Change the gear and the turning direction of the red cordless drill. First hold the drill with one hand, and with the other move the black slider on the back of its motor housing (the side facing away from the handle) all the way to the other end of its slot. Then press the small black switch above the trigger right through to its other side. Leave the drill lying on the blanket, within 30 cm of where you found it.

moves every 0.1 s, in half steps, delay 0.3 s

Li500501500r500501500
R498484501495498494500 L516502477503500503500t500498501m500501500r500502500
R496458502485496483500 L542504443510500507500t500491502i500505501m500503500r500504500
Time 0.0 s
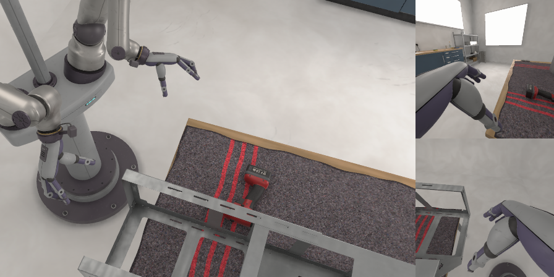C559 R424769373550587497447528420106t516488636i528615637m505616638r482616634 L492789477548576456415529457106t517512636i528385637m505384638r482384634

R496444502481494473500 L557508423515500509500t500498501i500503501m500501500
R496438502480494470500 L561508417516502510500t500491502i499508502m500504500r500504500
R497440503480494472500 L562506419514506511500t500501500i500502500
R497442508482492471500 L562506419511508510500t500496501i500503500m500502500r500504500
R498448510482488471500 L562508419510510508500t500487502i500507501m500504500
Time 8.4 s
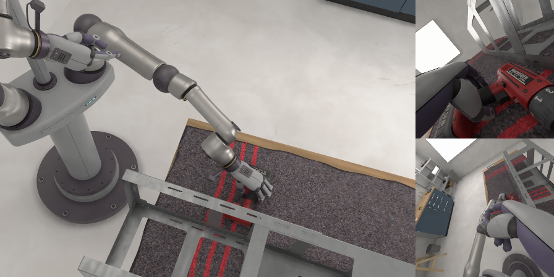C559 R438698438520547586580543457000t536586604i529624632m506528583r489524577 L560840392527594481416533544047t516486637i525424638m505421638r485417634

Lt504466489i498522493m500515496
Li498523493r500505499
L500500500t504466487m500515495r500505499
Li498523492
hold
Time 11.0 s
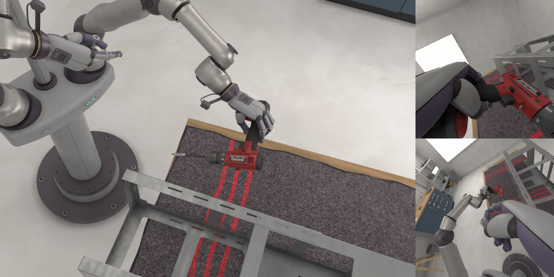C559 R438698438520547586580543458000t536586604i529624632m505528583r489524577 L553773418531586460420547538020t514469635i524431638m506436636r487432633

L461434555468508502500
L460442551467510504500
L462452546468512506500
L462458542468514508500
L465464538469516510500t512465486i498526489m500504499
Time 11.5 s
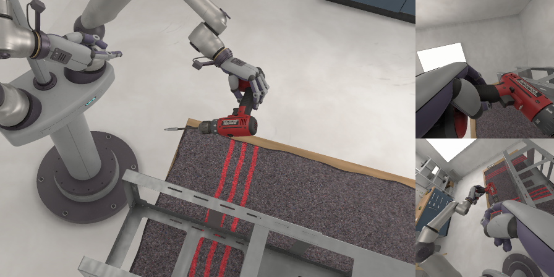C559 R438698438520547586580543458000t536586604i529624632m505528583r489524577 L546752433531572437423558528020t513469635i524431638m505436636r487432633

L468464537469518510500
L471468533472520511500
L469474529475520512500t514465486
L469478523475522514500
L468482517478524514500
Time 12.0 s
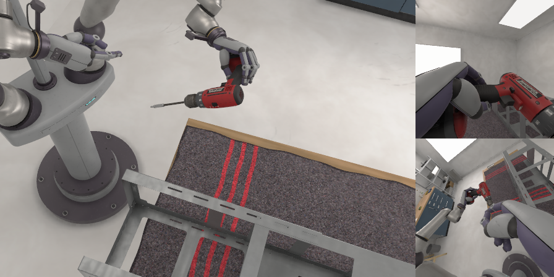C559 R438698438520547586580543458000t536586604i529624632m505528583r489524577 L537740443519551416424562521020t513470635i524431638m505436636r487432633

L467488511481526515500
L467492509483528516500
L468498502483528516500
L467500500485528516500t515464486m500503499
L466504494488530517500
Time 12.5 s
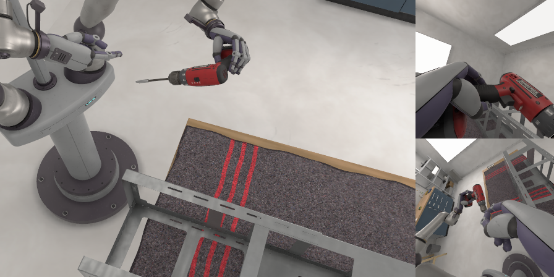C559 R438698438520547586580543457000t536586604i529624632m506528583r489524577 L527734449495532405423560524020t513470635i524431638m505436637r487432633

L468504493489530518500
L468508488491530519500
L470510487492528517500
L469512486492530517500t516464486
L469512486492530517500
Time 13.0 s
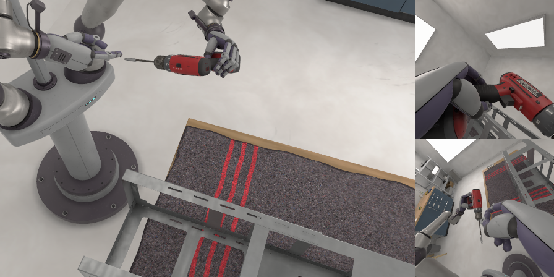C559 R438698438520547586580543457000t536586604i529624632m505528583r489524577 L517734448466516407424554537020t514470635i524431638m505436637r487432633

L468510484494530516500
L468510484496532515500
L470510483498532514500
L471512485498532514500
L470512483497532512500t517464485m500502499r499500500
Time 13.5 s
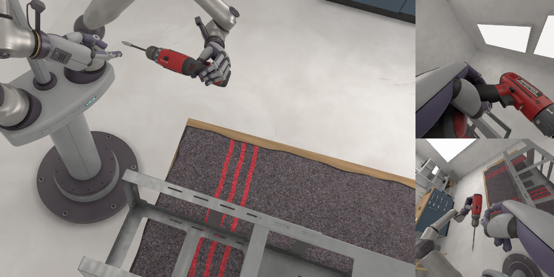C559 R438698438520547586580543457000t536586604i529624632m506528583r489524577 L507738445441503420430548553019t514470635i524431638m506436637r487432633

L470510483498532510500
L475506485500526509500
L480506489501520506500
L486504493502514504500
L491500495504510505500
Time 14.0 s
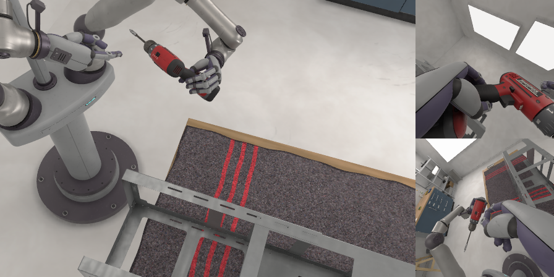C559 R438698438520547586580543457000t536586604i529624632m506528583r489524577 L498741441419492442445545570019t515470635i524431638m506436637r487432633

L494498496504508505500
L497498497
L497496497503502503500
L497496499
hold
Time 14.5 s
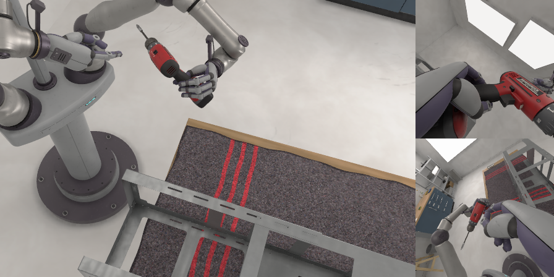C559 R438698438520547586580543457000t536586604i529624632m506528583r489524577 L494742440412489453453544577019t515469635i524431638m506436637r487432633

L500496500504500500500
hold
Lt516465485i498527488r499501500
hold
hold
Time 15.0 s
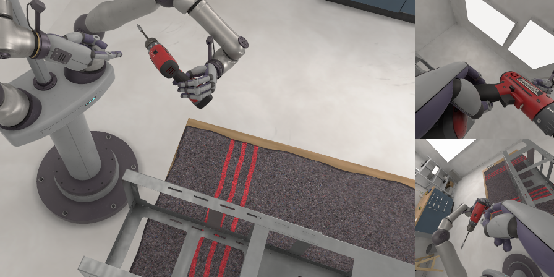C559 R438698438520547586580543457000t536586604i529624632m505528583r489524577 L494742439412488454454544577019t515469635i524431638m506436637r487432633

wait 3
R510502489509498496500 L503492501504492500500
R520506477518498492500 L506486499504482500500
R527508472524500489500 L508482498503478503500
R526508475524502489500 L508482498503478503500
R524508476523502492500 L509484500503478501500
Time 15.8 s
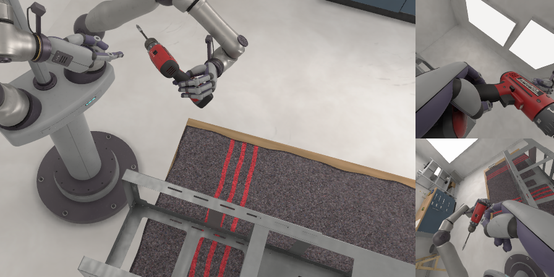C559 R439698437521543588581543460000t536586604i529624632m506528583r489524577 L494742439414489450451544575019t516469635i524432638m505436637r487432633

R524506476523500494500 L507484501504478500500
R525506478523500494500 L508484498504480500500t517465485m500501500r499501500
R524508480523502494500 L506482499503480501500
R523508483524502495500 L507484501503478503500
R523508483524500495500 L507484501503478503500
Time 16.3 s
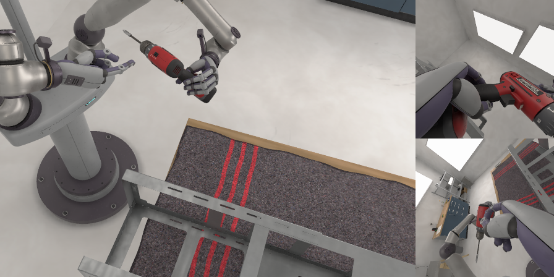C559 R447699430524521595585544470000t536586604i529624632m506528583r489524577 L497738438426489433436543564019t516469635i524432638m506436637r487432633

R524508485525500497500 L506482499503478501500
R522508486523500498500 L506482499501478502500
R521506488524500500500 L504484500502480504500
R523506492524500500500 L506484499503480503500
R528506507521502502500 L504484498503482503500
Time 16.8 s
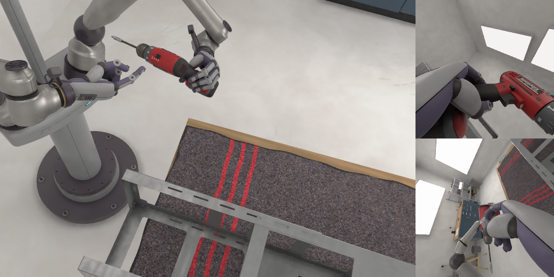C559 R453700426525497597586546479000t536586604i529624632m505528583r489524577 L500735438442489419424544549019t517469635i524431638m505436637r487433633

R531504525516502501500 L504488498502486504500
R532500540512500501500 L503492501502492504500
R529498544
R516498530
hold
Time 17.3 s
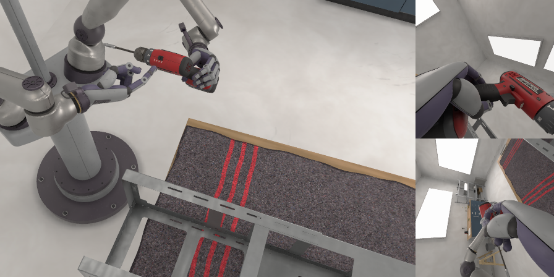C559 R461700428525479594586550488000t536586604i529624632m505528583r489524577 L502732437455489411417543536019t517469635i524431638m505436637r487433633

hold
Lt515465486r499501500
R499500503
R503506512500502500500
R510510522501502502500
R509512524503502503500
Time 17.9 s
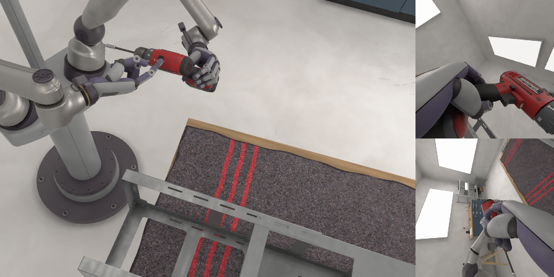C559 R464700433525478594586550489000t536586604i529624632m505528583r489524577 L502732437456489411417543536019t517469635i524432638m506436637r487433633

R504514522
R497510517
R492508512
R491508509i500501500
R491508509
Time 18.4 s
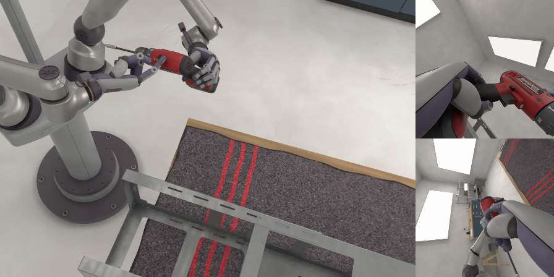C559 R465703438527477593585551488000t536586604i529623633m506528583r489524577 L502732437456489411417543536018t517469635i524433637m506436637r487433633

R491508509
R491508509i500502499
R491508509i500502499
R489508509i500503499
R489508509 Lt514466487i498522490m500507496r499502500
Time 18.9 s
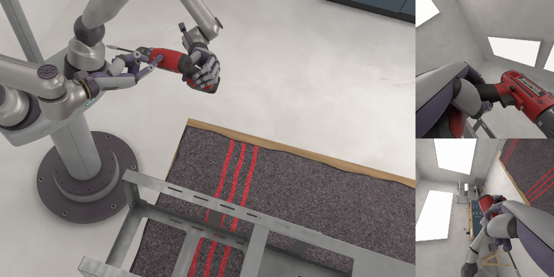C559 R463704440527477593585550488000t536586604i529623633m506528583r489524577 L502732437455489411418544536018t516470635i524434637m506437637r487433633

R489504505i500500499 Lt511472488r499503499
R488496497i500499500 Lt499476490i499511497m500509496
R483490486 Lt498477490i499513496m500506499r500503499
R471504476 L497500499502500499500i499515494m500505499r500502500
R462520475 Lt502476489i499517493m500505500
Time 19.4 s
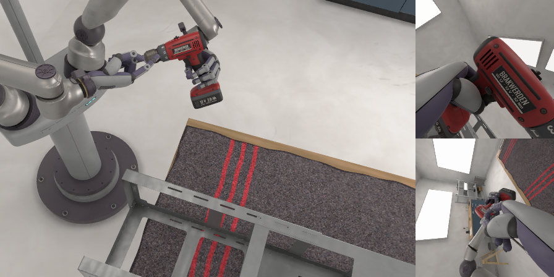C559 R460706442527477593585551488000t536586604i529625632m505528583r489524577 L502732437456488411417543536000t524455632i523444633m505443633r487435632

R473516484 L499494498t504476489i499518492m500505499
L500492500504500500500i498519492m500505499r500502500
L500496500t504475488i498520491m500506498
L498498501505500502500t504474487
Li498521490m500506497r500502500
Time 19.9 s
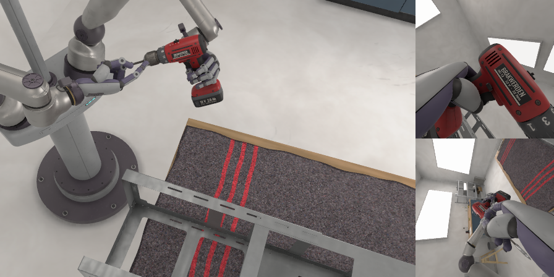C559 R453708437527477593585551488000t536586604i529625632m505528583r489524577 L502732437456487411417544535000t517453632i523444636m506448634r487437632

R501498502498500501500 L497496499504500500500t505472486m500506497
R505494511487498501500 L495498498508504498500
R508490523478498501500 L492498497510508498500t505471486m500506497r500502500
R512486530475498503500 L490500498509508496500i498521489
R513484527473498504500 L488502499509508496500i498522489m500507497
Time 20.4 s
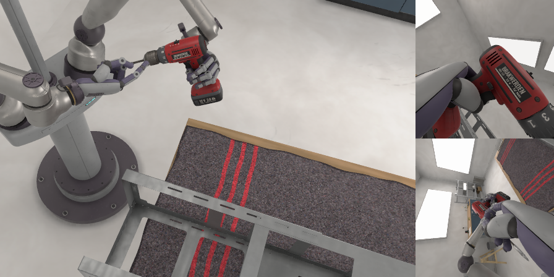C559 R454708438527479594585551487000t536586604i529625632m506528583r489524577 L502732437455489411417543536000t517453633i523445637m506450634r487439632

R514484526471498504500 L488500499512508497500r500502499
R514484525471498504500 L490500498512508497500t505470485
R512482525473498504500 L490500498509508496500
R514482525473498504500 L490502498509508496500t505469484i498523489r500500501
R515480524473500504500 L488502499511508495500
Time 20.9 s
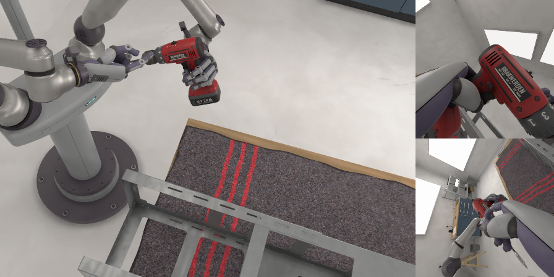C559 R457705445525504597584550477000t536586604i529625632m505528583r489524577 L499733437448496414422544545000t517454634i523446637m505450635r487441632

R516478521474500505500 L488500499511508495500m500507496
R514478522474498505500 L488500499509508496500r500502499
R515480524474498505500 L491502500510508498500
R522490529477500506500 L491500500510508498500
R528502538478500506500 L491498500509506496500t505468484
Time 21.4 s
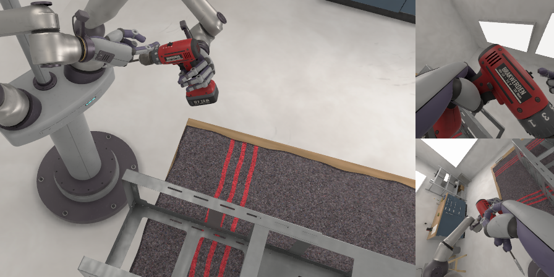C559 R461701451523530593582546465000t536586604i529625632m505528583r489524577 L496735436442503419428545553000t517454634i523446638m505451635r487441633

R528518542486498504500 L496498500507504497500r500499501
R525528541
R518520525500500500500
R506506508 Li498523488r500501500
hold
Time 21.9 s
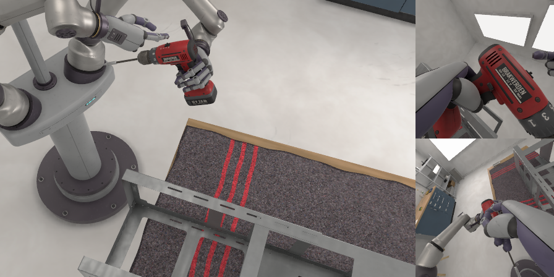C559 R468702460519547586580543458000t536586604i529625632m506528583r489524577 L494736437438508422432544559000t517454634i523446638m506451635r488441632

R498500501
Lr500501500
R500502500 Lt505467483
R503510492504498500500
R507520486507494501500 Lr500501500
R506524484507494501500
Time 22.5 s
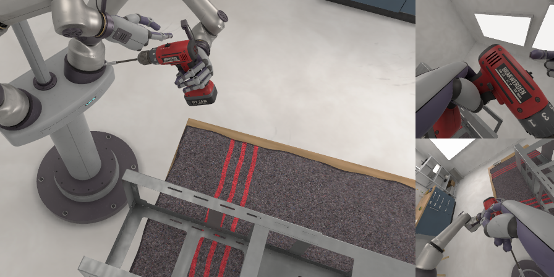C559 R469704462520547586580543458000t536586604i529625632m505528583r489524577 L494736437438508422432544559000t517454634i523446637m505451635r488441633

R499520489506494499500
R492514493 Lr500502499
R490510498
R489508501 L498496501t506467483
R492508502 Lt506468484r500501500
